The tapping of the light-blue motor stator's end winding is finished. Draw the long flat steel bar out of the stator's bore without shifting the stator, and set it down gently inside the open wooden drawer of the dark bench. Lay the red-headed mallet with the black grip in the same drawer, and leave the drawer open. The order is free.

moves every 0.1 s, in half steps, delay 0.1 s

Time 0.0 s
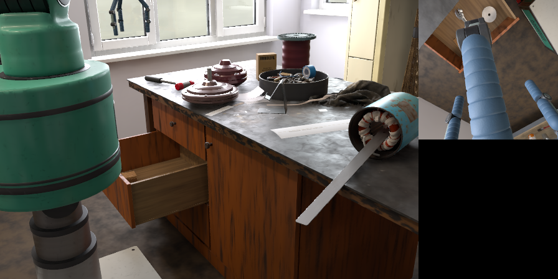C521 R422546657500600500552500414128e413392558

hold
R504500495
R513502485
R528508469501498498500
R543512454
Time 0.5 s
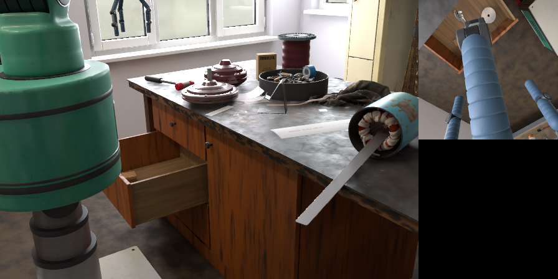C521 R425547654500600500552500415128e414392556

R556516437501498498500
R566518426501498498500
R572518419501496496500
R574520420499496496500
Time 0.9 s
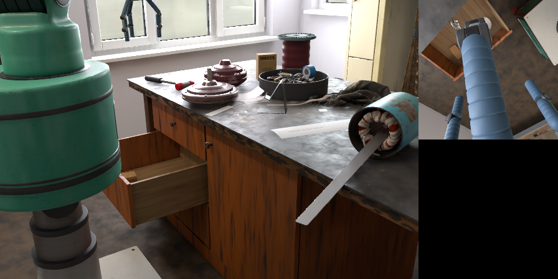C521 R438550640501600501554500416128e419389548

R575522418499496496500
R574520420499496496500
R573520417
R572520419499498496500
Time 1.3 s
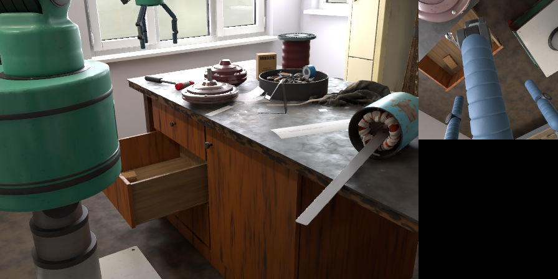C521 R454555623503600502556500417128e424387540

R574520420500496494500
R575520418
R574522420499498496500
R575520418499498496500
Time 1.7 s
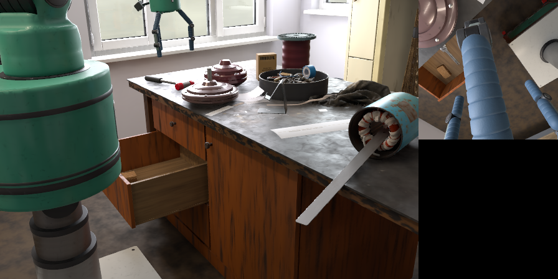C521 R469559606505600503558499418128e430386533

R574520420500496494500
R574520420500496494496
R575520418499496496500
R575520418499496496487
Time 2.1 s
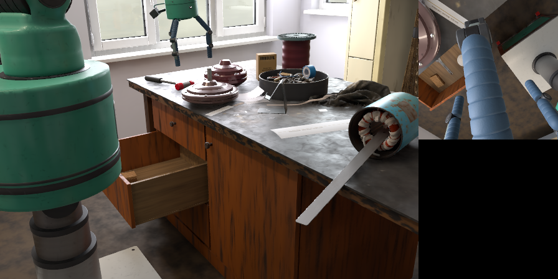C521 R485564590507600504560499420127e436386527

R577520419500498494500
R575522418500498494489
R574520420
R574522420499498496488
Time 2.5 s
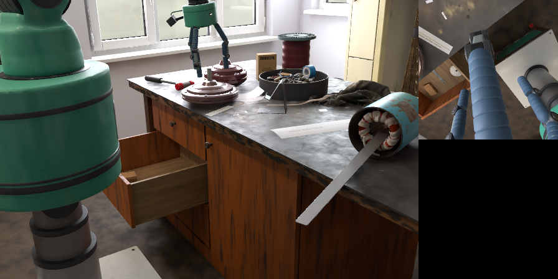C521 R500568573509599505562499421103e444387522

R577520419500496494500
R577520419500496494488
R576520420
R576520420497498495492
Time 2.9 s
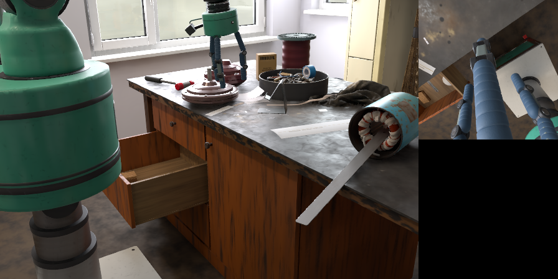C521 R516573556511599507564498423081e453389516

R577520419497496495500
R575522418499496496497
R575522418499496496500
R575520418499498496500
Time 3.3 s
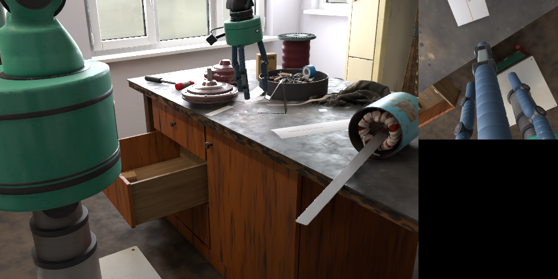C521 R531577540512599508566498425070e463393510

R577520419500498494500
R578522419500498494500
R577522419499496496500
R575522418499496496500
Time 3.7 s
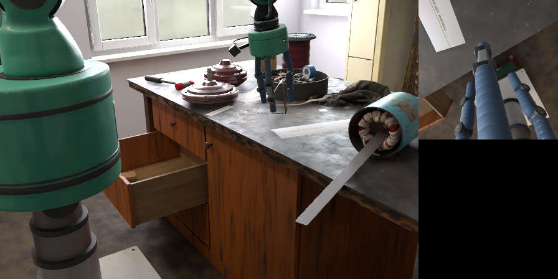C521 R547581523514599509567497426070e473398502

R575522418
R577522419499498496500
R576524420499496496500
R574524420499496496500
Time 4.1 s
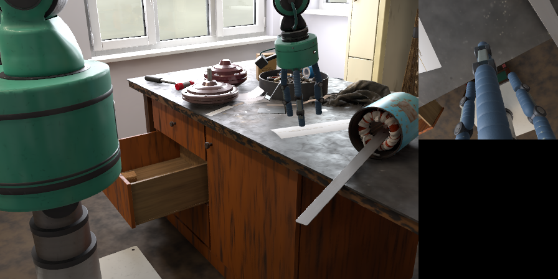C521 R562586506516598510569496428070e483405493

R574524420499498496500
R574526420499498496500
R570526425499498496500
R564524433499498496500
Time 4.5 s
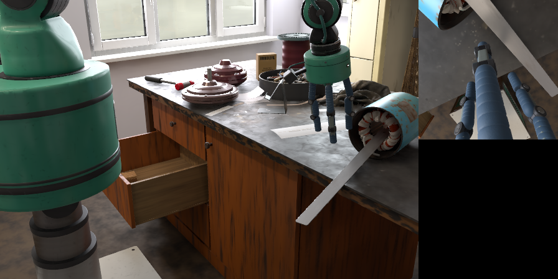C521 R577592490517598511571496430070e492414484

R548518450499498496500
R531512465
R518506482
hold
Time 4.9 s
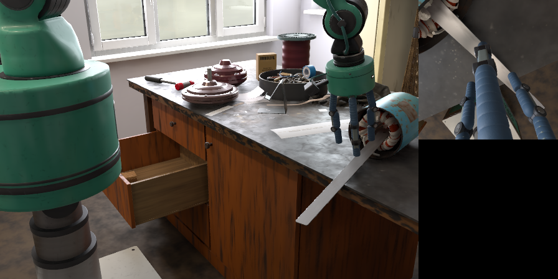C521 R584595482519598512571495430070e497419479

hold
hold
R500500500
R500506500
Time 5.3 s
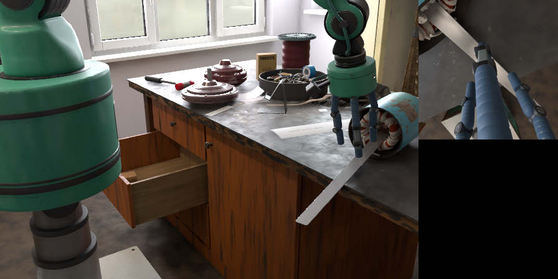C521 R585595482519598511571494430070e497419480

R502514499502500499500
R502524499
R504530499501500496500
R506536502501500496500
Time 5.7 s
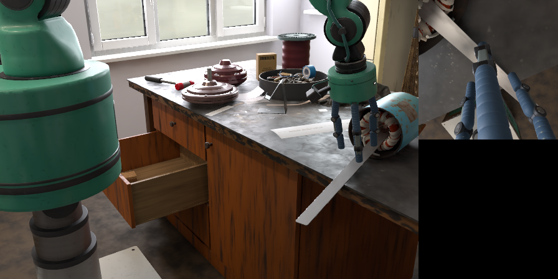C521 R585599482520597512571494430070e498422479

R506536502
R506530502
R503522503
R503514503
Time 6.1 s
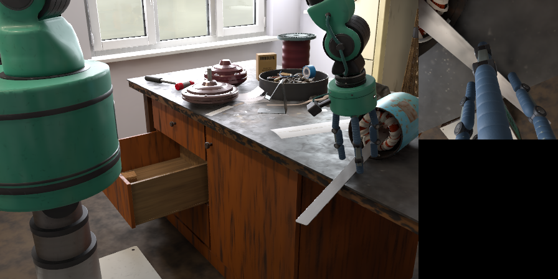C521 R586606482521597513571494430070e501427479

R501510502
hold
hold
hold
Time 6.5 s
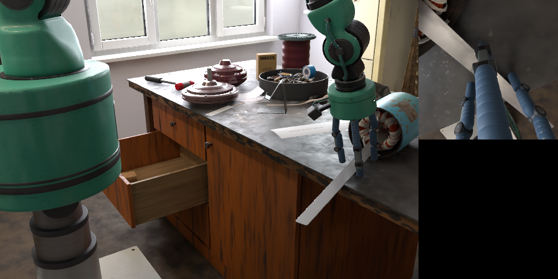C521 R587607483521597513571494430070e502428479

R500500500500500500463
hold
hold
hold
hold
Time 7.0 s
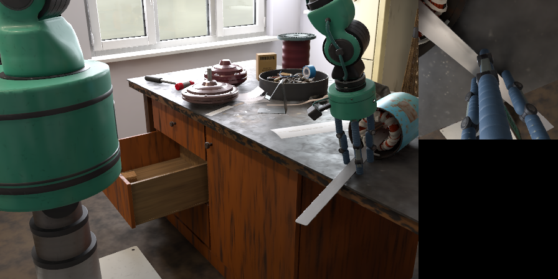C521 R587607483521597513571494430046e502428479

hold
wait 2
R499496498499500502500
R497492495497500503500
R492484491496500507500
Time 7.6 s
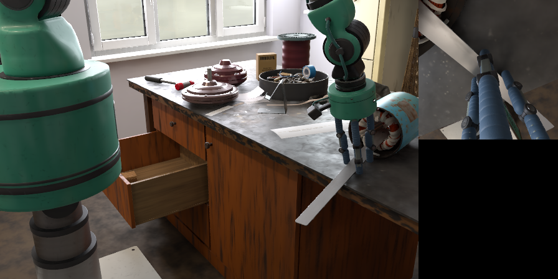C521 R586607482520597512571494430045e502427479

R487478488493500510500
R483472480492500514500
R476468474491500516500
R470466466490500518500
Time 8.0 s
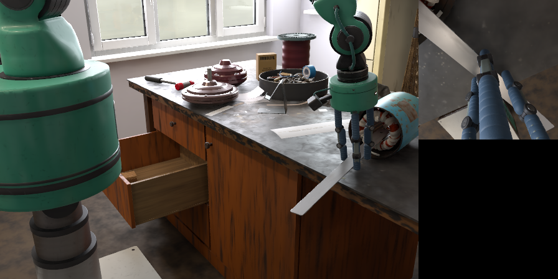C521 R583601478512599507572497430045e502423479

R461470461489500517500
R459476456492500514500
R454482453493500510500
R454486453496500507500
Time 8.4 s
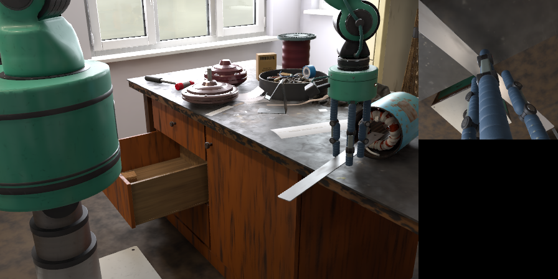C521 R575597469502600501572499431045e499418477

R456492458496500505500
R468496467
R480498477
R491496489
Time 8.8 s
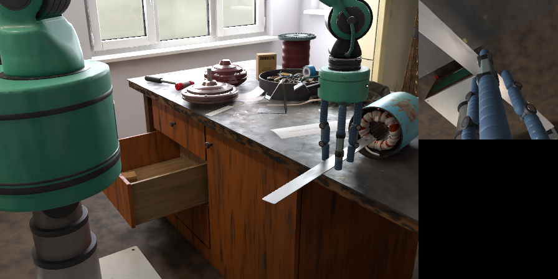C521 R568596462501600500572500431045e496416473

hold
hold
R499500502
hold
hold
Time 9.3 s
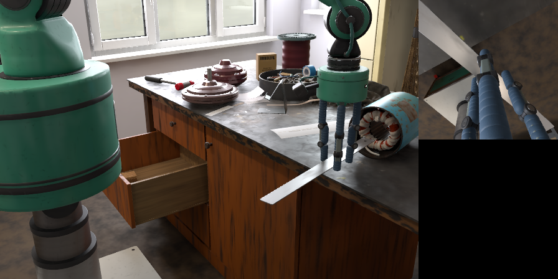C521 R567596462500600500572500431045e496416473

R491496508500498500500
R478494516500494500500
R461490532500490500500
R446488547500486500500
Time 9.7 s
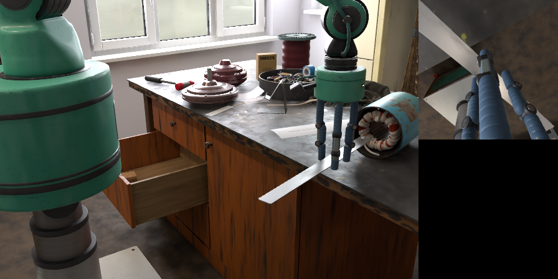C521 R564595464501600500574500433045e494414475

R435486564499484502500
R428488574499482502500
R426492580500480500500
R427494585500478500500
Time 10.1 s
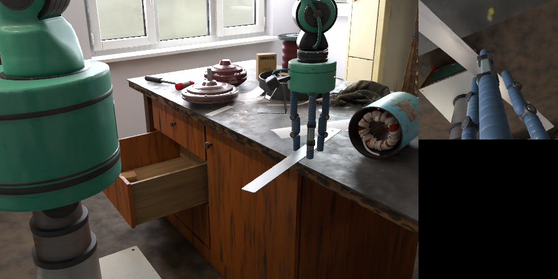C521 R551593478501600499582499442045e486407483

R431496586500480500500
R432498588499480502500
R432498588501480502500
R436498589502480501500
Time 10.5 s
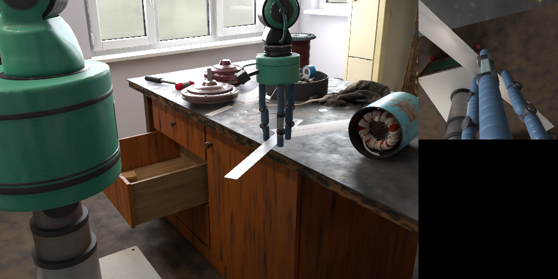C521 R536593496502600498589497455045e478403494

R436502589502480501500
R435500591502478501500
R435502593502480501500
R437500592502480501500
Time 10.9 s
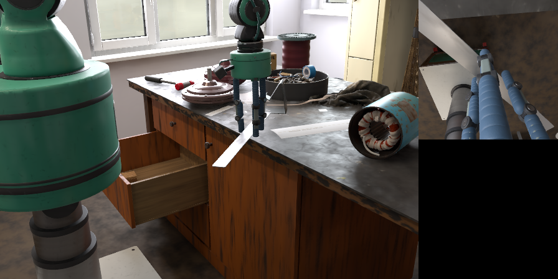C521 R522593514503600498595497469045e471401505

R437502592502480501500
R439502592502480501500
R436502594502480501500
R436502594502480501500
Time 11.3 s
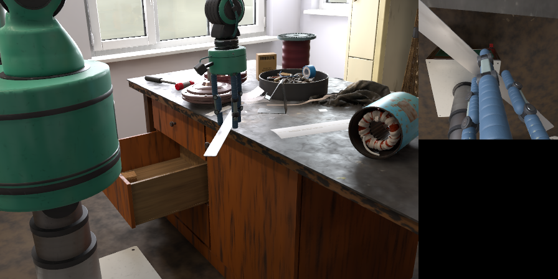C521 R509594533504600498598496483045e464400516

R437502592502478501500
R437502592502478501500
R437502592502480501500
R438502594502480501500
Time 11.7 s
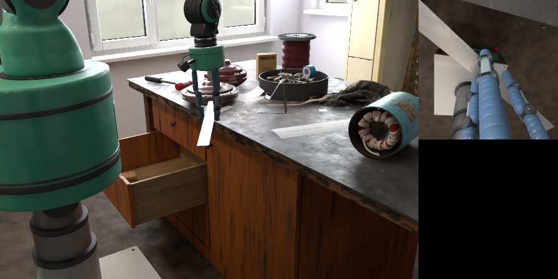C521 R496594552505600499600495498045e456401527

R438502594504480501500
R438502594503480503500
R438502594501480502500
R440502597502480501500
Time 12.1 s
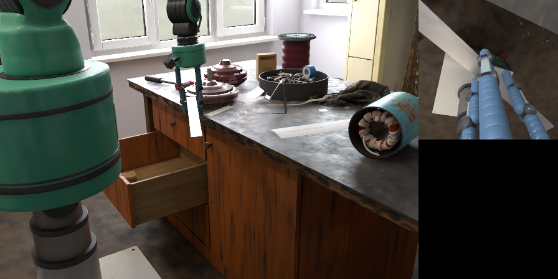C521 R483595571506600500599494512045e448402538

R440502597502480501500
R440502597502480501500
R440502597502480501500
R440502597502480501500
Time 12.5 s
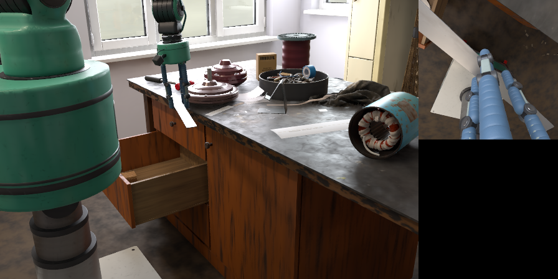C521 R470596591507600501596493526045e440404549

R442502595504480501500
R442502597501480502500
R442502597502482501500
R442502597502482501500
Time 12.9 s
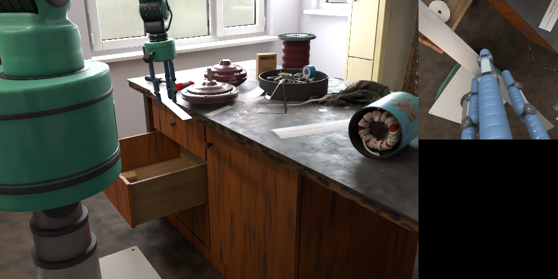C521 R458596610507600502592493539045e432408559

R447502586502482501500
R457500575502486501500
R469500555502490501500
R479498535502494501500
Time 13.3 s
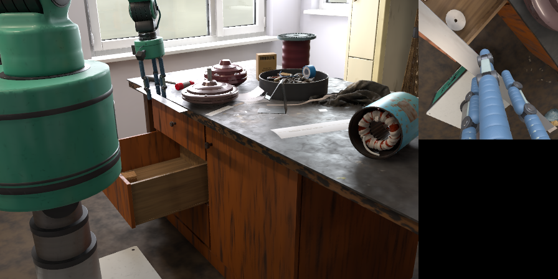C521 R447597627507600503587492549045e426411566

R491500516501496502500
hold
R501498502
hold
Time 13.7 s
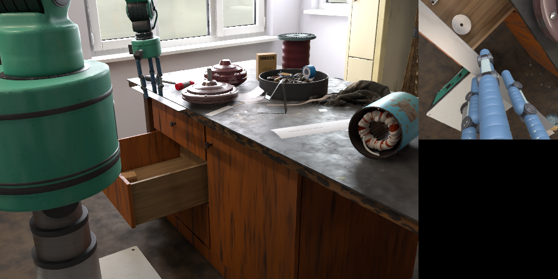C521 R445597630506600504586493551045e426411567

hold
hold
R496508505
R492518514499502498500
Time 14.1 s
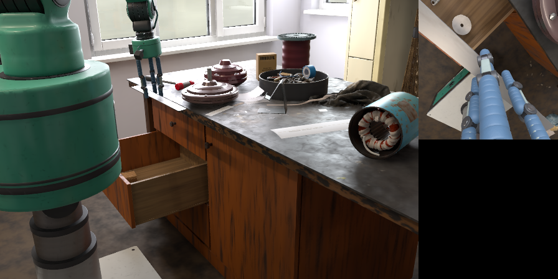C521 R445597630506600504586493551045e426412568

R485538531498506499500
R477554543500510500500
R471572554500510500500
R467580561500510500500
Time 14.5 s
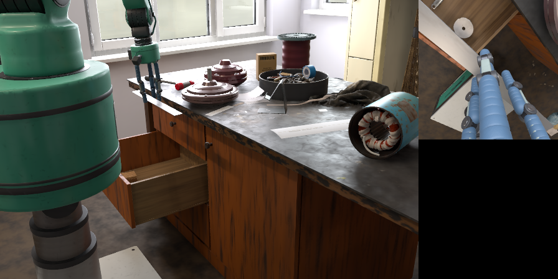C521 R441607637507600503588493547045e424422578

R466584565502512501500
R466584565502512501500
R464582564502512501500
R465584567502512501500
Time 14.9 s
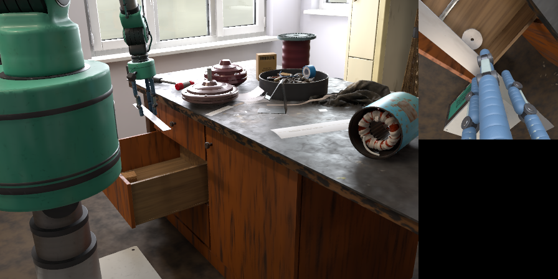C521 R434624650507600501592493539045e420440592

R466586565502512501500
R466586565502512501500
R467586563502512501500
R468586564502512501500
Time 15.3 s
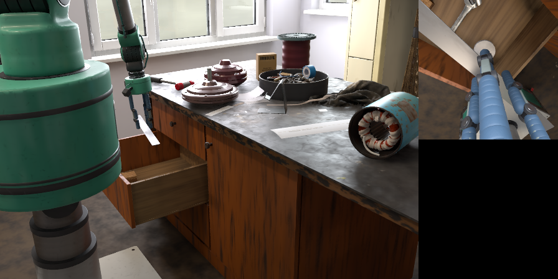C521 R427643664507600500595493531045e416460603

R468588564502512501500
R470590560501512502500
R473592557504512501500
R477596549504512501500
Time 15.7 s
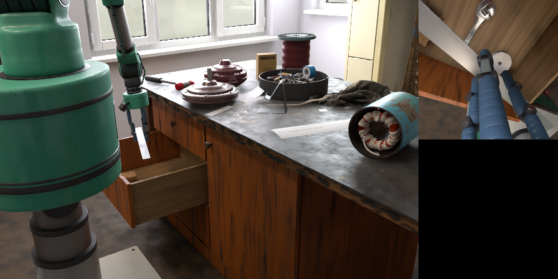C521 R421661676506600499597494522045e412482611

R481602544502510501500
R484604539502510501500
R488606532504510501500
R493606529504510501500
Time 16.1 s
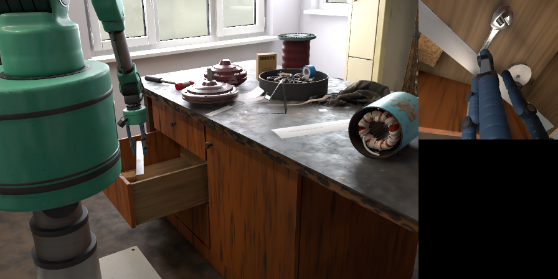C521 R417683685506600498599494514045e410506615

R496600528502512501500
R498592529502514501500
R500578527501512502500
R501566523501512504500
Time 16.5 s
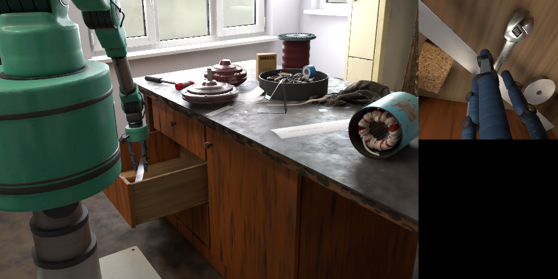C521 R416704691506600497600494505045e410531615

R501550517501508504500e506580479
R500542506501504504500
R499532502498502506500
R499524502
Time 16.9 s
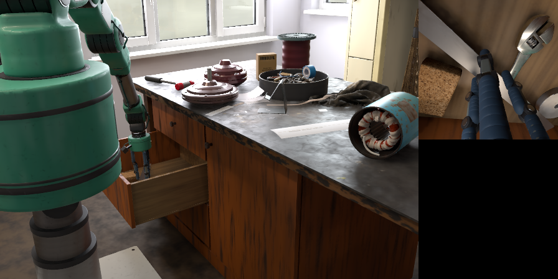C521 R416715693502600496600498500045e411546612

R499518502499500504500
R500512500
R502504501
hold
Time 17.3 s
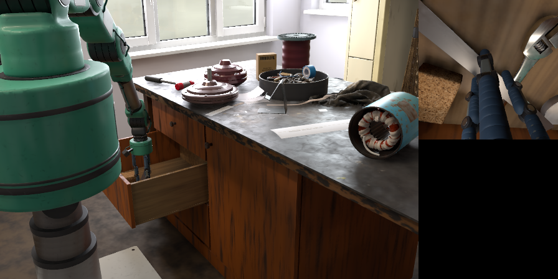C521 R416718694500600495600500500045e412550611

hold
R501504498500500500510
hold
hold
hold
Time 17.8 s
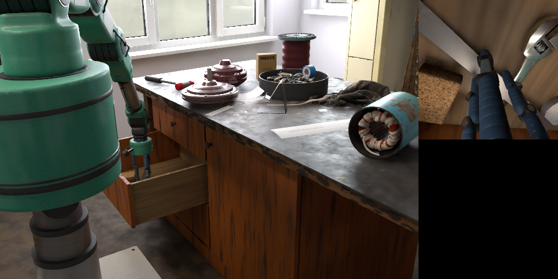C521 R416718694500600496600500500049e412550611

hold
hold
hold
hold
R500492500
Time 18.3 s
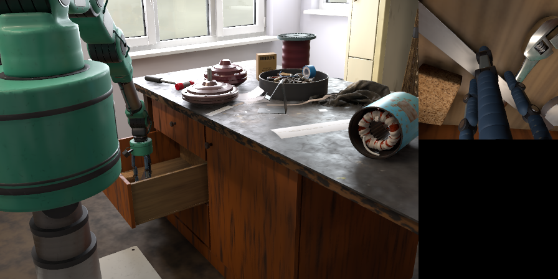C521 R416718694500600496600500500055e412550611

R501480498501500498500
R498462499503500497500
R494444498504498495500
R489424495502494494500e485390529
